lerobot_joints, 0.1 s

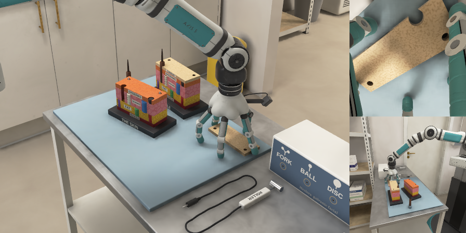R joints 45 71 58 0 50 155, 544 -488 27, 0 0 -100, -94 35 -1, 123, tips 0 -70 147, 82 -26 150, 41 56 147, -41 56 147, -83 -27 150. Torso joints 821. Base. Camera -431 -963 793, 70 46 -54, 55 -84 0
{"j1.pos": 45.3, "j2.pos": 71.1, "j3.pos": 58.2, "j4.pos": 0.1, "j5.pos": 50.3, "j6.pos": 155.1, "grip.pos": 78, "thumb_x.pos": 0.0, "thumb_y.pos": -69.6, "thumb_z.pos": 146.7, "index_x.pos": 82.4, "index_y.pos": -26.2, "index_z.pos": 150.0, "middle_x.pos": 40.9, "middle_y.pos": 56.3, "middle_z.pos": 146.7, "ring_x.pos": -41.0, "ring_y.pos": 56.0, "ring_z.pos": 146.6, "little_x.pos": -82.8, "little_y.pos": -26.5, "little_z.pos": 149.6, "t1.pos": 821.1, "forward.pos": 0.0, "left.pos": 0.0, "turn_left.pos": 0.0}

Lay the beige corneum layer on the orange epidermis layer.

{"j1.pos": 45.3, "j2.pos": 70.5, "j3.pos": 58.5, "j4.pos": 0.0, "j5.pos": 51.0, "j6.pos": 155.0, "grip.pos": 78, "thumb_x.pos": 0.0, "thumb_y.pos": -69.6, "thumb_z.pos": 146.7, "index_x.pos": 72.5, "index_y.pos": -24.4, "index_z.pos": 153.5, "middle_x.pos": 40.5, "middle_y.pos": 56.7, "middle_z.pos": 146.6, "ring_x.pos": -40.3, "ring_y.pos": 55.8, "ring_z.pos": 146.6, "little_x.pos": -73.7, "little_y.pos": -24.2, "little_z.pos": 152.9, "t1.pos": 821.0, "forward.pos": 0.0, "left.pos": 0.0, "turn_left.pos": 0.0}
